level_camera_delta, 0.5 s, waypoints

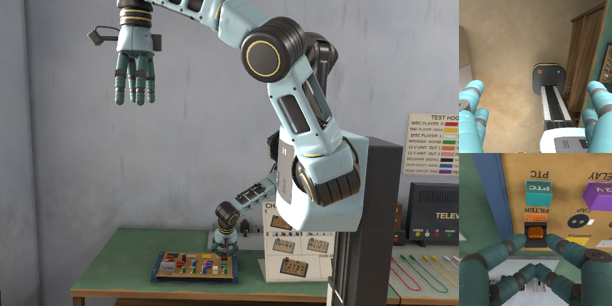R -1 626 1408, -3 86 51, -100 0 -7, 18, tips 19 -17 129, 19 18 130, -19 4 126, -19 -5 126. L -185 22 769, 0 100 0, -4 0 100, 112, tips 19 66 131, 19 -66 131, -19 -66 131, -19 66 131. Base. Camera 702, 1 17 99, 100 -3 0

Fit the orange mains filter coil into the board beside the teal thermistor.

R500515500500500500486t499533479i500451459m500466470r500533472 L499500499500500500500 B500500500
